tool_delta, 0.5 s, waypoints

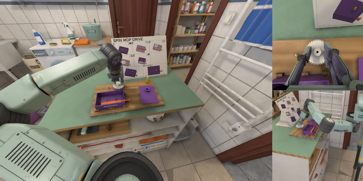R -119 363 482, -7 89 44, 99 0 15, 34. Camera 425, 0 68 74, 100 0 0

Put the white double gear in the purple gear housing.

R499500502500500500466
